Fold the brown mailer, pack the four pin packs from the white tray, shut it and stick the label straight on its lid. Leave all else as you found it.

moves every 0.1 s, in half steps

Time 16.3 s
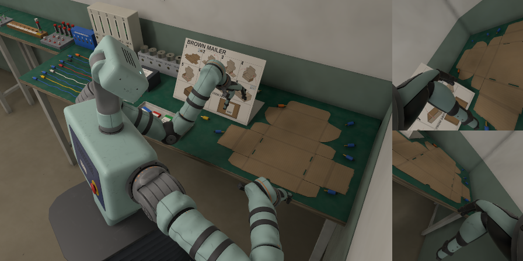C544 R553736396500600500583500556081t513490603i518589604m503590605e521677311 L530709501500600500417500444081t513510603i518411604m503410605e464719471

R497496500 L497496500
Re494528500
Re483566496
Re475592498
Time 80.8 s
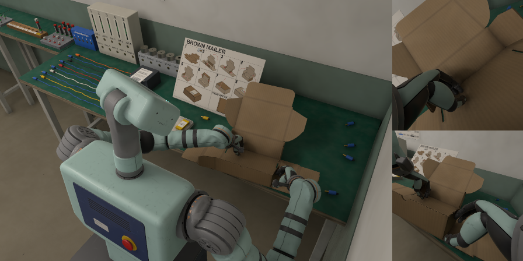C544 R561746433456583534543486589038t513514604i517563605m504565605e537740338 L533757476518598493456502410009t514468602i518449604m504444602e440718460

R460500519510498518500t500509499i500495500m500497499 Lt499505502i500497501
R465500509510498521500t501519496i500488498m500494498 Lt499506502m500499503
R473502502510496521500t503530491i500481495m500489497 Lt499507502i500496501
R479502500510496521500m500492498
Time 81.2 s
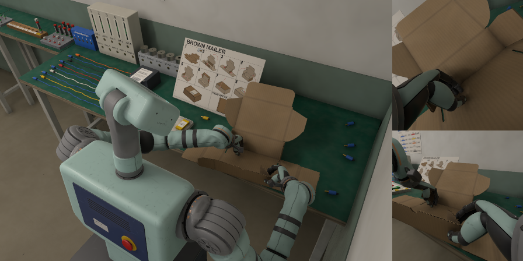C544 R555746435445574539543486589023t512523603i517557604m504560604e533742339 L533757476518598493456502410009t514468603i518448605m504444602e440718460

R486500499510498521500t503517494i500489497 Lt499508502
R490500501507498515500t502511495i500491496m500497499
R490498501t503514493i499488495m500497499
R491498502
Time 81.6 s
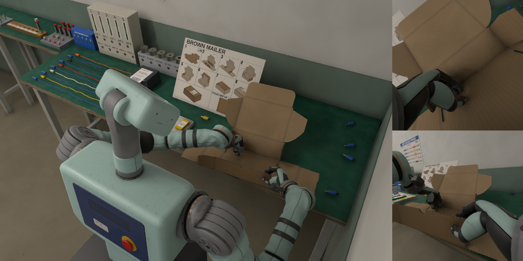C544 R552746435435564542543485589003t513535600i517550602m504553602e531743338 L533756476518598493457502410011t513469603i518447605m504445603e440718460

R493498504t504520490i500480492m500491498
R493498504m500491498
Rt505521490i501478491m500492499
R500498503t503511495i502489495m500498499 Lm500498503
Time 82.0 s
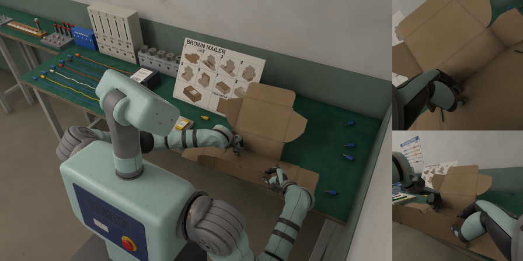C544 R551746435436564542543485589000t512535600i515549603m503547602e531743338 L533756476518598493457502410011t513470603i518447605m504445603e440718460

R510496499t500501499i500501499m500502499e505498506
R527490492t499501499i499502499m500504499e517492501
R548482479500500500500t499500499i499503500m500504500e533484492
R550466478499500498500t499504498i500499500m501500500e542480490
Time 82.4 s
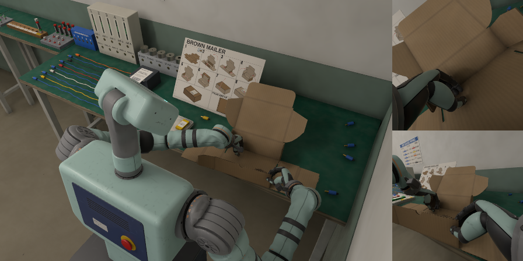C544 R557744433435564542543485589006t512533601i515552603m503550601e534741337 L533756476518598493456501410011t514470603i518446605m504446603e440718460

R530442489497500497500t500502499i500499500m500500501e547478496 Lt499507501i500498500
R509430511494500490500t500490502i500508501m500508502e550474509 L495502494
R493434535487500479500t500482504i501515502m500514503e555470529 L492474488
R484446554482500473500t500482504i502512502e555466551 L489442481t500504501i500498500m499498501
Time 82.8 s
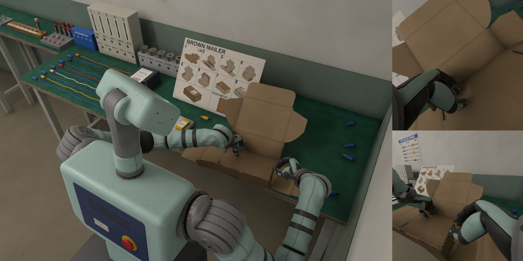C544 R561732435441571538542487590019t512526602i515558604m503557603e546736340 L532754475517598492457501410019t513476604i518445605m504443605e439718460

R476460564481500472500t501488502m500508502e547468566 L483414472499500496500t500506501i500495500m500496500e497492508
R474478568482498470500t501493501i501502500e533470575 L477402467502500493500t500508500i500492500m500493500e495494507
R474494571482498470500i501501500e519476579 L474400467502500493500t500508500i500493500m500493500e500492506
R474516565482500470500 L465408469500500494500m500496500e496490511
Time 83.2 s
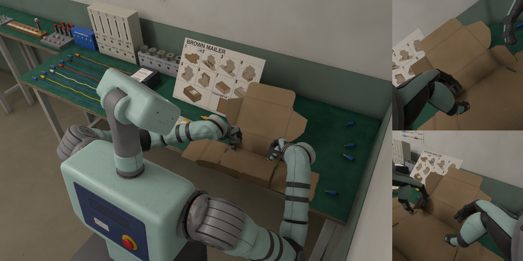C544 R557727450458587525538492592038t513514604i517565605m503565605e554729355 L529735468522597493457503410033t512483604i518437605m504437605e438717462

R475540554482500470500 L449422472502500496500e487500509
R478556538481500472500i500501500 L431444470503500495500
R483566523481500472500 L415476463503500495500
R486570512485500473500 L411502453502500496500
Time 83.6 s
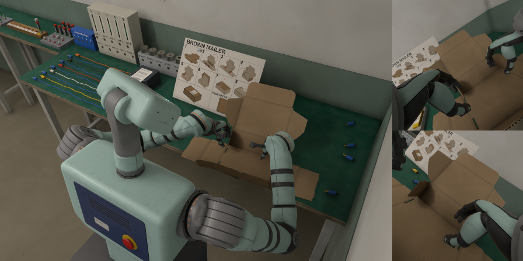C544 R554740458478597511537498593040t513513604i518565605m503565605e551729365 L515723462527596495457507410037t513486604i518436605m504436605e431722461

R490572506489500481500 L418518442502500496500e441548472
R494566502494500490500 L425530435502500496500e440544470
R497548500 L432538432502500496500e440542468
R499534498 L442552442500500494500e432528483
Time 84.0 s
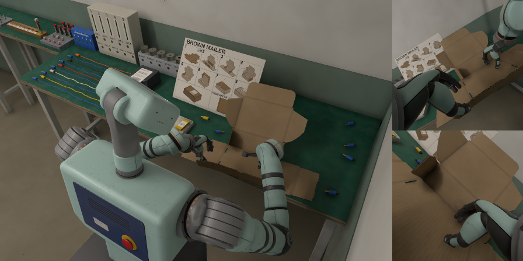C544 R553754459487599505537500593040t513513604i518566605m503565605e547732365 L498729448532595496457511410037t513486604i518436605m504436605e418732455

R499530498 L447568464500500494500e416506507
R499522498 L458568486502502496500e421488521
L476554505502502496500e440480526
R499518498m500501501 L489534512499500496500e465484520
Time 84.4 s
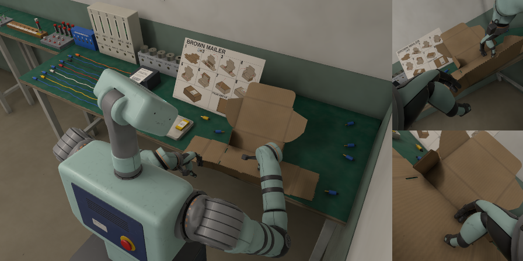C544 R553756459488599506537499593039t513514604i518566605m503566604e547732364 L490742444535593498457514411037t513486604i518436605m504436605e402731458

Rm500501502 L498514507499500498500
Rt500499501
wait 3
Rm500503502
Rm500503503 L503498500
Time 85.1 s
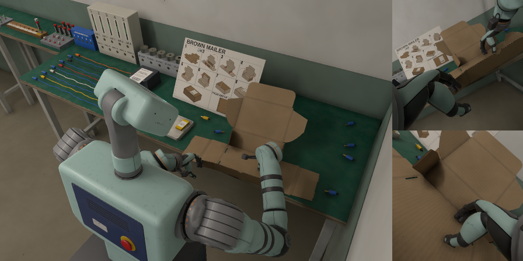C544 R553756460488599506537499593039t513513604i518566605m503565604e547732364 L489745445537593497457514411037t513486604i518436605m504436605e400730459

hold
hold
Rm501504503 L501498502
hold
Rm501505503 L501500504
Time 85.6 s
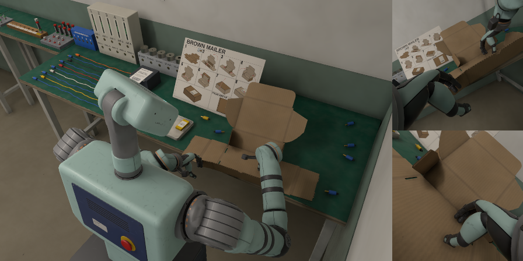C544 R553756460488599506537498593039t513513605i518566605m504564605e547732364 L489745445537593497457514411037t513486604i518436605m504436605e400730459

Rm500505503 L503514521500502500500
L506524540499506498500
Rm500506503 L517508556495506491500
L532488565491504484500e487454543
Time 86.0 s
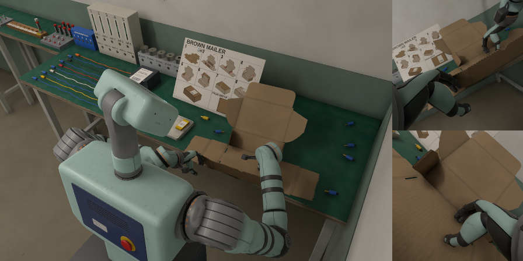C544 R553756460488599507537498593039t513513605i518566605m504564605e547732364 L490749451538592496455514412037t513486604i518436605m504436605e397724465

L546482553491502481500e504466531
L556488534490502479500e516484515
Rm500507503 L559494513490504479500
L554498495490504479500t500498500i500500501m500502500
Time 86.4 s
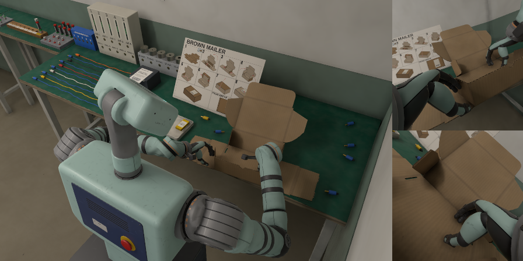C544 R553756460489599507537498593039t513513605i518566605m503564605e547732364 L503746460552585487455514412036t513486604i517438605m504436605e400720469

L544500483490504479500t500494500i500502501
Rm500508503 L534500478490504479500t501486498i500508499m500504499
L523502480490502479500t502475493i500516496m500508498
L514502483490502479500t503477493i500514496m500508498e491514487
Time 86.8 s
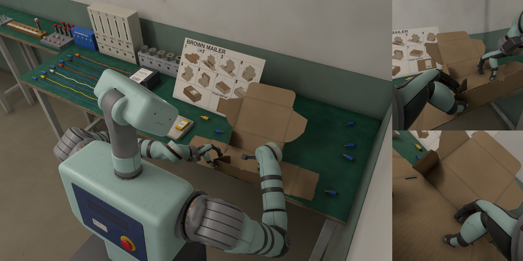C544 R553756460489599507537498593039t513513605i518566605m503564605e547732364 L511746456564574480455514412021t512476603i517444604m504440604e402724466

Rm500509503 L509502486490504479500t502488497i500508498m500505499
Rt500499500 L506502492491504481500i500506499m500504500
L506500495494502487500t502495499i500507498m500503500
L508500493t502491497i500509497m500504499
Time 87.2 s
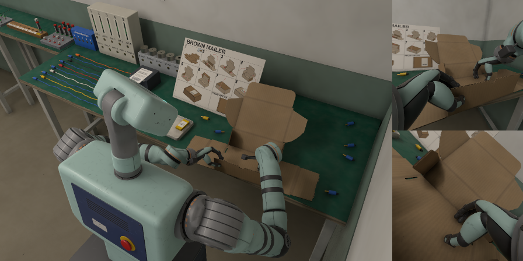C544 R553756460489599507537498593039t512513605i518566605m503565605e547732364 L512746454572564474455514412005t513467601i517451603m504447603e399726463

L509500495t503486494i500510496m500504498
Rt501499500m501509503 Lt503484493i500511496m500504499
Rm501510503 Lt503483492i500512495m500503499
Lt503485494i499512496m500504500
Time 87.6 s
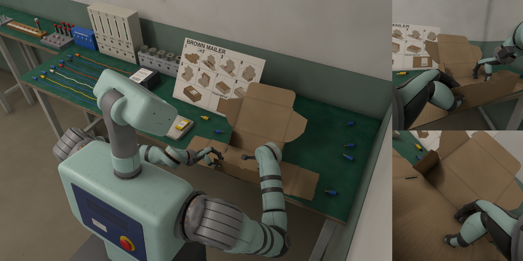C544 R553756460489599507537498593039t512513604i518566605m503565605e547732364 L512746453573563474456514412002t512466601i518451603m504451602e399727463

L498496504t501495499i499504499m500501500
Rt501499500 L486492512t500501500i500499500m500498500
Rm501510503 L466486522t500501499m500497499
L447480528501498502500t500497499i500502500m500500499e446470518
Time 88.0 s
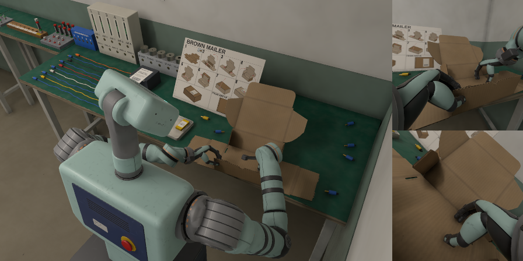C544 R553756459489599507537498593039t513513604i518566605m504565605e547732364 L509745456573564474455514412006t513469602i517450604m504450602e394725464

Rm500511503 L447488522507488505500t500497499i500502499m500501500e457486503
Rt500498500 L457496514514478509500t500501500i500498500m500497501
Rt500498500m500511503 L462500512519474513500t499513502i500488501m500488502
L462500512519472513500t500520503i500483502m500484503
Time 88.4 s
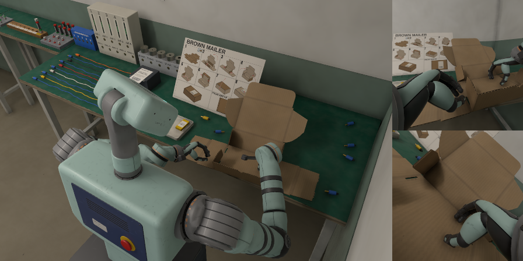C544 R553756459489599507537497593039t513513604i518566605m504565605e547732364 L498744460571569489467520408011t513470602i517447604m504446603e387725462

Rm499511503 L461500513518472511500t500518502m500487502
L461502513520472511500i500492501
Rm499512503 L462504514519472513500t500506501e498526464
L465504515519472513500e499524466
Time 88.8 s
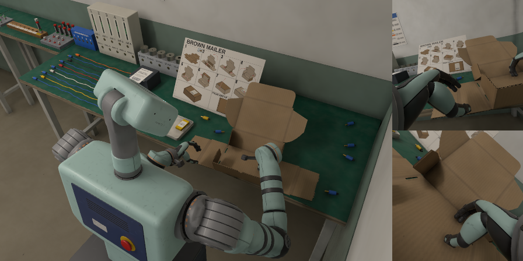C544 R553756459489599507537497593039t513513604i518566605m503565605e547732364 L490744463566574511482530406040t512487604i517434605m504434605e385731454

Rt500498501m500512503 L466506516519472513500m500499500e503526463
L466510516519472513500e503526460
L468512515519472513500e504524462
Rt500497501 L469512513518472511500e507522465
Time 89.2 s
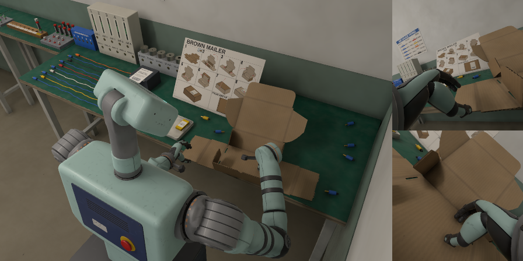C544 R553756459489599507537498593039t513514604i518566605m503566605e547732364 L481746467555576534498542409043t512489605i517433605m504433605e385736446

Rm500512503 L469514513518472511500e509520465
Rt500496500 L472516514519472513500
L478520514519472513500
L481526511518472511500
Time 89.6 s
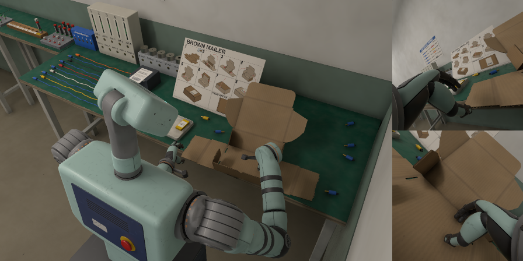C544 R553756459489599507537498593039t513514605i518566605m503566605e547732364 L473750471537573557514557419043t512489605i517433605m504433605e387741438

L488530508515478508500
L495532507511486506500
Rt500495500 L498528507505492503500
L500520506
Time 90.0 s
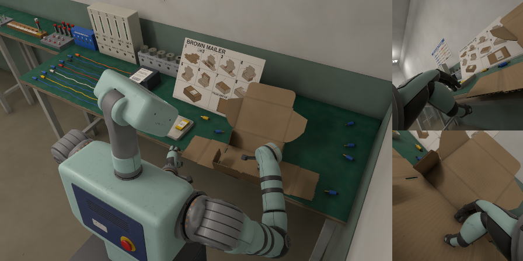C544 R553756459489599507537498593039t513514604i518566605m503566605e547732364 L471756473526569567520564426043t512489605i517433605m504433605e390743433

hold
Rm500513503
L501500502
hold
hold
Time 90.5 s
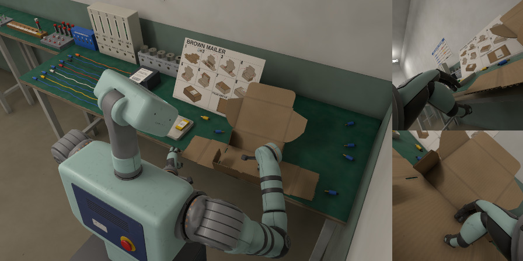C544 R553756459489599507537498593040t513513604i518566605m503565605e547733364 L471758473526569567521564426043t512489605i517433605m504433605e390743433

Rt501495501
hold
L503500503
Le502498509
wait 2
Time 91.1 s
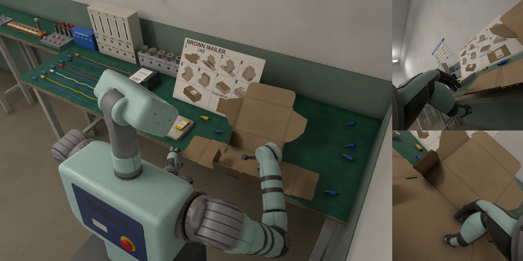C544 R553756459489599507537498593040t513513605i518566605m503565605e547732364 L471758474526569567521564426043t512489605i517433605m504433605e390743434

L507500515
L515500529
Rm500514503 L517500535
L516498534
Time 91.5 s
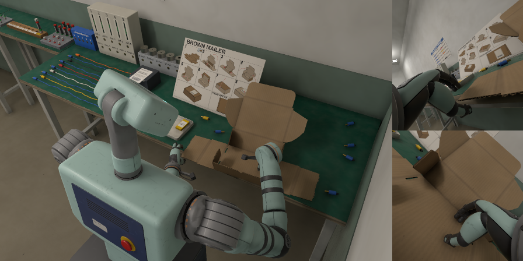C544 R553756459489599507537498593040t513513605i518566605m503565605e547732364 L473758479526569568521564426043t512489605i517433605m504433605e393742437

L510482521498502501500
L504464507497504500500e498492515
L501458504492510491500e483486523
Rt500494500 L501462504487518482500
